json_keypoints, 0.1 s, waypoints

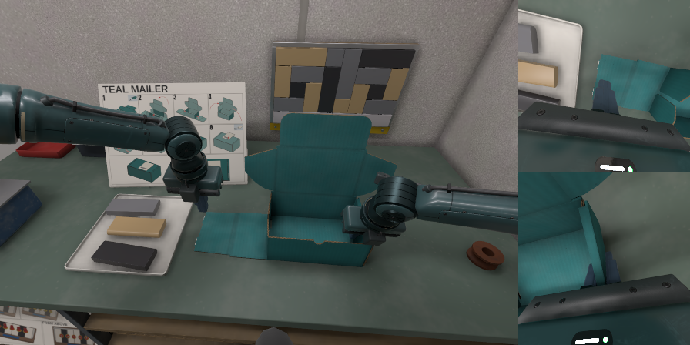R 491 -211 895, 36 -1 -93, -4 -100 0, 9. L 511 159 951, 16 -1 -99, -4 -100 0, 0. Base. Camera 113 5 1384, 78 4 -63, 5 -100 0
{"right": {"points": [448.0, -209.3, 1007.3, 491.5, -196.1, 895.3, 490.5, -225.0, 895.2]}, "left": {"points": [492.5, 160.3, 1069.9, 510.7, 149.2, 951.4, 511.6, 169.1, 951.3]}, "base": [0.0, 0.0, 0.000]}

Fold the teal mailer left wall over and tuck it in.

{"right": {"points": [449.4, -210.3, 999.3, 492.9, -201.7, 887.4, 492.0, -221.6, 887.3]}, "left": {"points": [497.1, 188.0, 1029.8, 513.3, 177.0, 910.9, 514.1, 197.5, 910.9]}, "base": [-0.1, 0.0, 0.000]}
